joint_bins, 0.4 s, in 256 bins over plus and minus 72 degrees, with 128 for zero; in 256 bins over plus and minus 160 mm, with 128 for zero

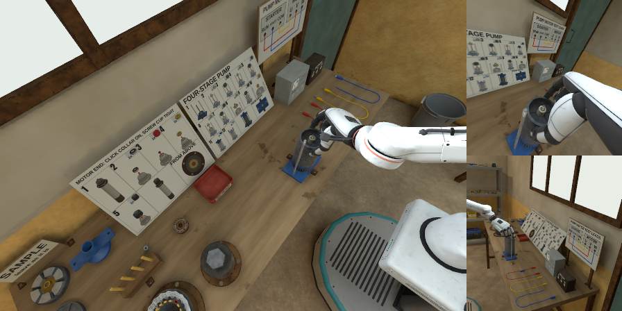R joints -20 -9 124 -71 59 100, 584 36 188, 34 5 -94, 50 -85 14, 56, tips 22 15 177, 22 120 178, 9 64 89, -15 61 80, -31 59 72. Torso joints 403. Base. Camera 468 521 802, 40 -36 -84, -75 -66 -8

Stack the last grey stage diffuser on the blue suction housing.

128 128 129 127 127 130 76 128 128 128 128 128 128 128 128 128 128 128 128 128 128 128 128 128 128 128
